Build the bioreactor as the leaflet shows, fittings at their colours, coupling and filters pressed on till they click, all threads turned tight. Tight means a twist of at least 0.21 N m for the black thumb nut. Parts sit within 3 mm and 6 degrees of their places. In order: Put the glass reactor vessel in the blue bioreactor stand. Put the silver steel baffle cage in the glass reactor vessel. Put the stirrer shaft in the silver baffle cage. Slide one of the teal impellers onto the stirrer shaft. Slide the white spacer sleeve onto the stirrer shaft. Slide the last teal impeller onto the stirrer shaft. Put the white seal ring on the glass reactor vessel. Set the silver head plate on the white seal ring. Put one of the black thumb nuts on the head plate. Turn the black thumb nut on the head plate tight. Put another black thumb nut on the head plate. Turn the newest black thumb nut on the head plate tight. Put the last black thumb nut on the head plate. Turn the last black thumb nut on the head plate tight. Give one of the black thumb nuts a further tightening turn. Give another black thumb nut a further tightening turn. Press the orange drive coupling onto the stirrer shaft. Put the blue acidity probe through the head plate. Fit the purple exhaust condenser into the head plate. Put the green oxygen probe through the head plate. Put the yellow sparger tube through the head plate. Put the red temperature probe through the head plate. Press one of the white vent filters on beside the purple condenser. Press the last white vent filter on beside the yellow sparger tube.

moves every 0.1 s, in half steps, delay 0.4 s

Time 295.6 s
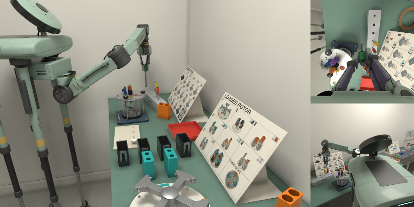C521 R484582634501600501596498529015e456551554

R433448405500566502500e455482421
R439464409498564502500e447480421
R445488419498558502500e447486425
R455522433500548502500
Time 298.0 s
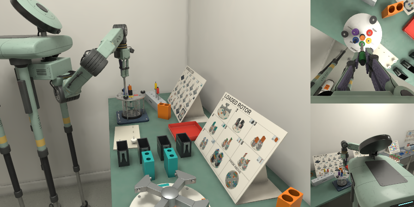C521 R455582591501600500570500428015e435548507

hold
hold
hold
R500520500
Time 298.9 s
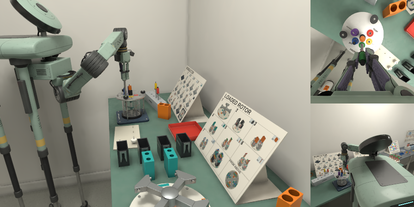C521 R455587591501600500570499428015e435550506

R500562500
R500544500
R500522500
hold
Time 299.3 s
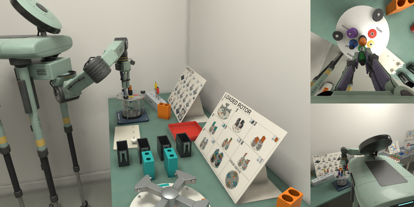C521 R455601591501600499569499428015e439557504

hold
R500502500500500500510
R500502500500500500508
hold
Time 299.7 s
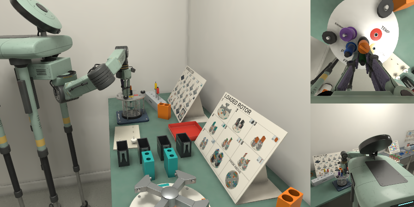C521 R455611591501600499569499428016e442563503

hold
hold
hold
R502476500
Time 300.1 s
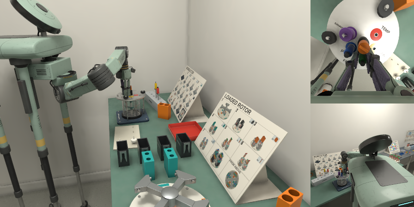C521 R455611591501600499569499428023e442564503

R502450500
R500428500
R500422502
R510426512498502502500
R522440526498506502505
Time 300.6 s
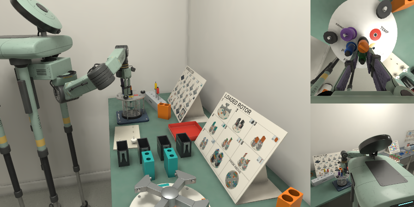C521 R455608591501600499569499428024e442563503

R543472549500512500500
R565498569500518500500e541490569
R577514583500522500500e563518585
R581520589500524500500e561522593
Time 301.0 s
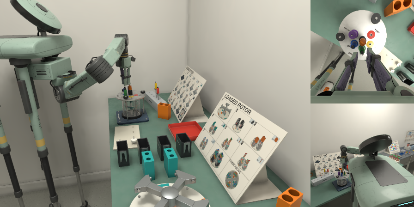C521 R456593593500600499568499427024e440556506

R581522591502524498500e547512593
R581520589502524498500
R583520589502524498500
R583522589502524498500
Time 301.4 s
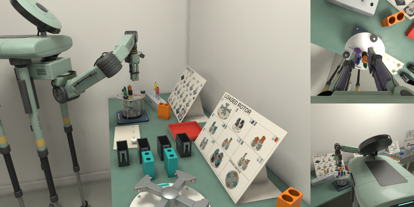C521 R470592607499600499558499419029e449554521

R581522587502524496500
R575520583500522496500
R559516567500518498500
R539512545502512498500
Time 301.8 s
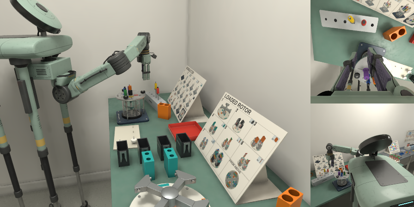C521 R487596626498600499543500410029e457556541

R522506520
R508502506
R502502502500500498500
hold
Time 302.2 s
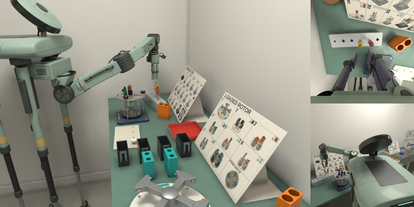C521 R501599641498600499530500404029e460559563

R500500500
hold
hold
hold
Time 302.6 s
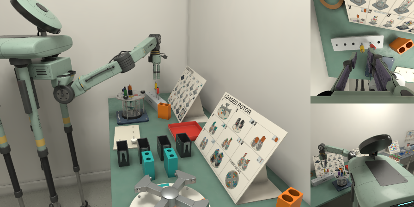C521 R502600643500600500528500404029e460560566

R500520500
R500544500
R500568500
R500574498
R498564498
R498546500
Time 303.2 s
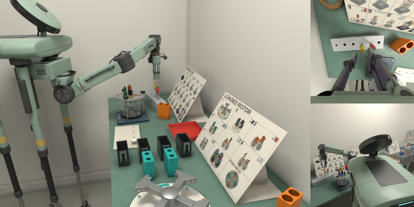C521 R502602643500600500528500404029e461560566

R500524500
hold
hold
R500498500500500500479
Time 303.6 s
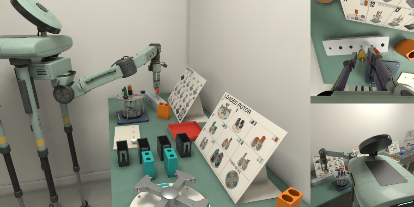C521 R502616643500600500528500404029e463566562

hold
hold
hold
hold
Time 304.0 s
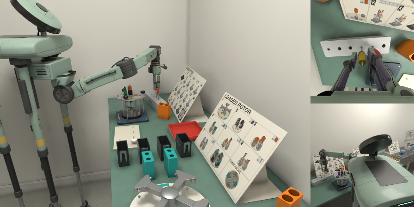C521 R502618643500600500528500404029e464568562

hold
hold
hold
hold
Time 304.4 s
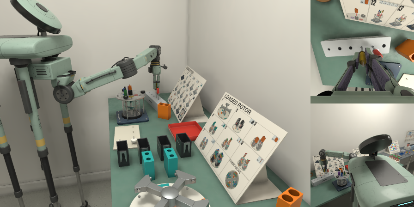C521 R502618643500600500528500404014e464567562

hold
R500474498
R500446498
R500422500
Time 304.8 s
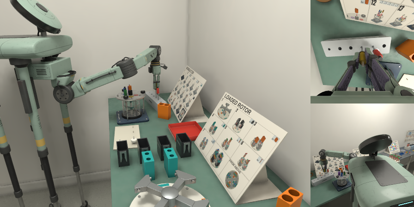C521 R502618643500600500528500404013e464568562

R498416500
R498412494500504500500
R494414482500508500500
R483426452500520500500
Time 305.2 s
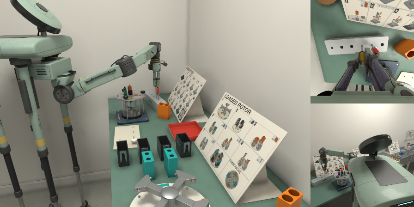C521 R502611643500600500528500404013e463565563

R469438422500532500500
R457442401500540500500
R449442397500542502500e477478402
R441440399498544502500e473484406
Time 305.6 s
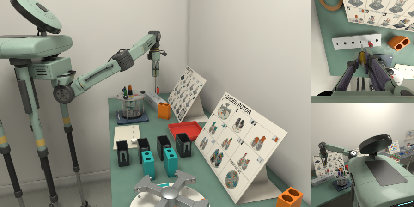C521 R501593640500600500524500403013e459557565

R439446405498546502500e467480412
R427452403498548502500e465488408
R417468405500550502500e457494403
R413490411500548502500e447492403
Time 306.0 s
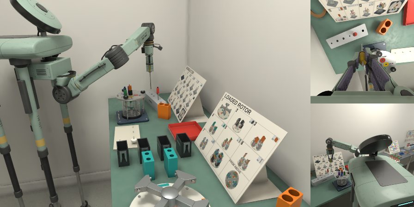C521 R492580620501600501496501400013e454550546

R413506421500546504500
R427510439498536504500
R449510459498526502500
R472506480500514502500
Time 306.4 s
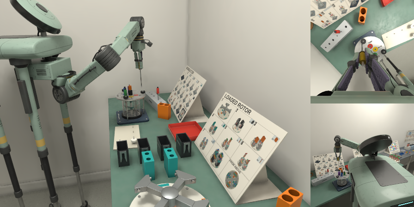C521 R477572601501600501462501408013e447547526

hold
R498500500500500502500
hold
R500500500
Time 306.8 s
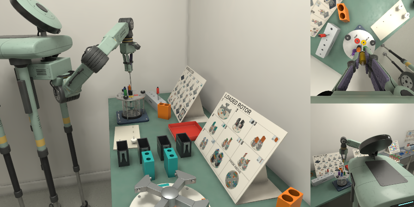C521 R463573589501600500442500419013e435545511

hold
hold
hold
R502514496
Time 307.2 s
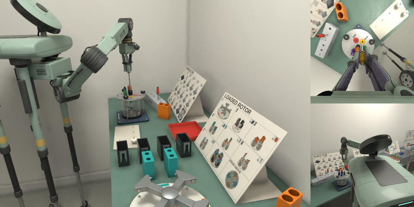C521 R463573589500600500441500419013e435545510

R504528492
R504532492
R504528496
R502522500
R500516500
R500514500
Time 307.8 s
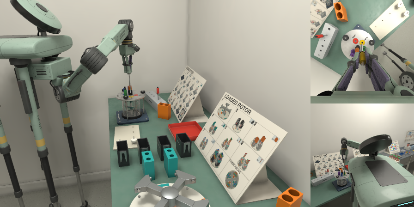C521 R463576588500600500441500419013e435546508

R500512500
R500508500
hold
hold
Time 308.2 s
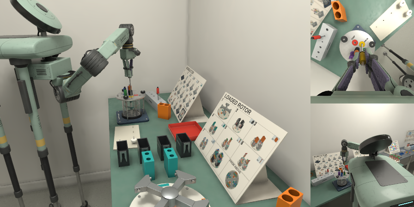C521 R464581588500600500441500419013e435548507

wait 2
R500524500
R500550500e510524490
R502570500
R502576500500500502500
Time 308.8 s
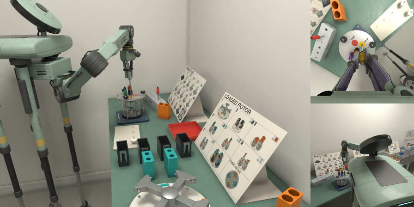C521 R464583588500600500441500419013e435549506

R502580500
R500576502
R500566500
R500550500
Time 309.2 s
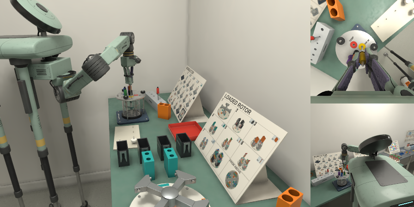C521 R464594588500600500441500419013e437553505

R500526500500500500500
hold
hold
R500502500500500500510
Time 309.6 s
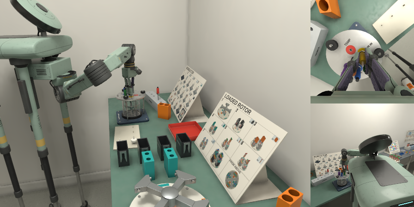C521 R464609588499600500441499419013e439559502

R500502500500500500509
hold
hold
hold
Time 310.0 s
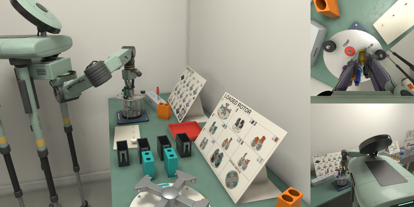C521 R464611588499600499441499419013e439560502

hold
R502474500e500496504
R502446500e498486508
R500424500
R502418502
R512428514
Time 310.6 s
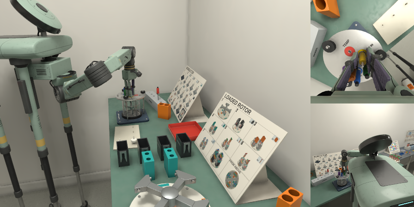C521 R464611588499600499441499419022e439560502

R528450532500498500509
R551486555500494500500e545498561
R569514573500492500500e573532577
R581532585500492500500e577540589
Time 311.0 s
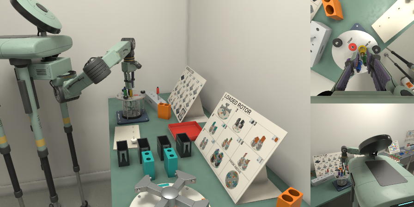C521 R464597588499600500441499419022e438555504

R585536593500492500500e565530597
R585536593500492498500e551522599
R587534593500492496500e545522603
R585534589502492496500
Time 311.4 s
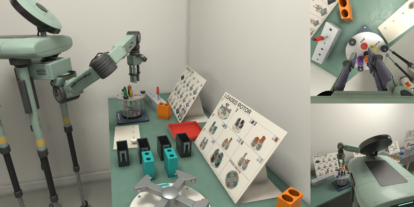C521 R474592598499600500444499417031e446554516

R581534587502492496500
R563528567502494496500
R543518547500496498500
R522510522500498498500
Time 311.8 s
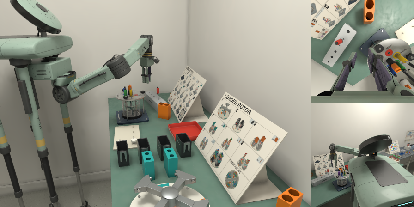C521 R491599617498600499449498414031e458560537

R508504508
hold
hold
hold
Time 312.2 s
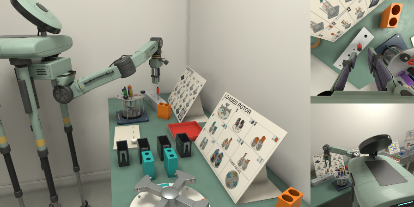C521 R505604631498600499453498412031e462564555

hold
hold
R500520500
R500542500
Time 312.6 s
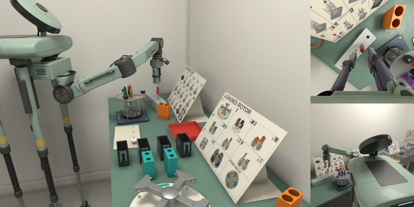C521 R506605632499600499453499412031e463564556

R500566500502500498500
R500576500
R500562500
R500546500
R500522500
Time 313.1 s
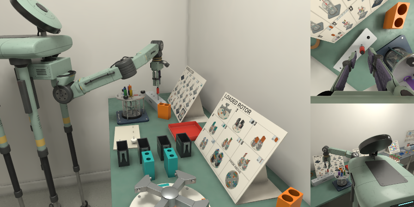C521 R506611633500600499453499412031e463566555

hold
R500500500
R500500500500500500478
hold
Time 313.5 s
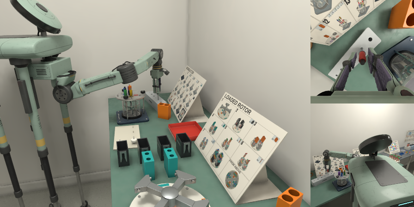C521 R506623632501600500453500412031e465572552

hold
hold
hold
hold
hold
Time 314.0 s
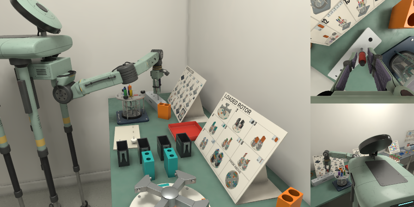C521 R506623632501600500453500412026e465572552

hold
hold
hold
hold
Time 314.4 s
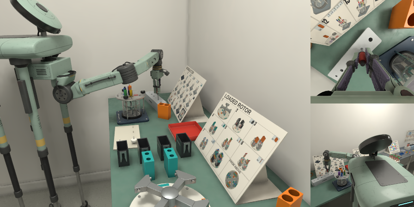C521 R506623632501600500453500412016e465572552

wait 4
R498500498
hold
hold
hold
R498474500
R498448500
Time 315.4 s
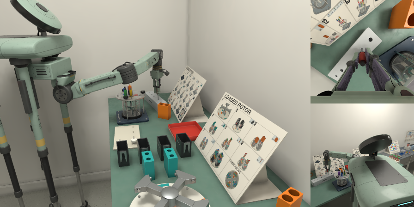C521 R506623632501600500453501412016e465572552

R500426500
R500418498
R494412494500494500500
R484410484500488500500
